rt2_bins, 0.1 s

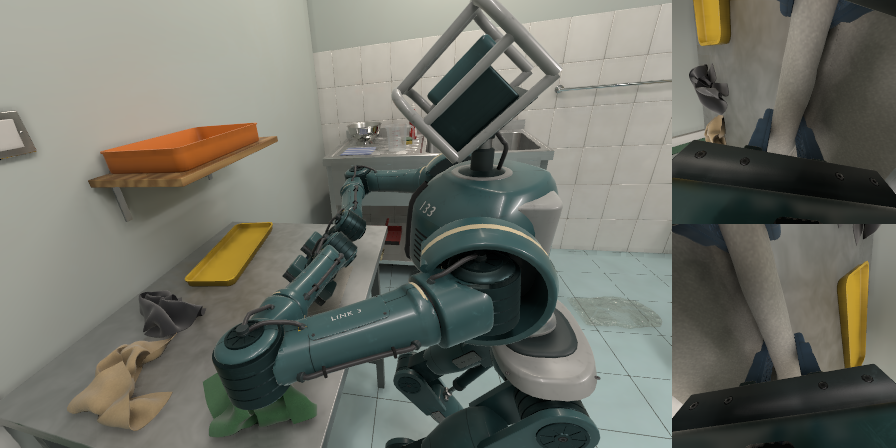R 440 -49 852, 68 -1 -74, 73 -1 68, 30. L 437 68 853, 68 -1 -74, -74 1 -68, 30. Base. Camera 121 606 1330, 28 -86 -42, -96 -26 -10

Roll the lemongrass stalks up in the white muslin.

0 129 128 128 129 120 128 189 129 128 128 129 119 128 190 128 128 128
